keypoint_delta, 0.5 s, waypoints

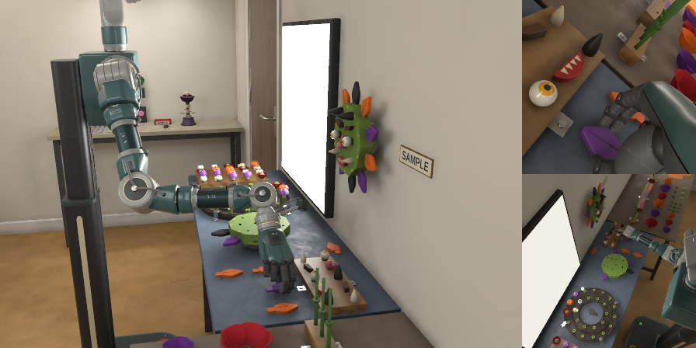R 48 602 1078, 0 100 0, 30 0 -95, 32, tips 15 22 124, 24 69 125, 7 69 125, -10 40 64, -21 39 58. Base. Camera 626, 0 28 96, 100 1 0

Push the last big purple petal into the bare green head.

R476433547493500482506500522t501514497i499493498m499493498r500500495l500501495 B500500500
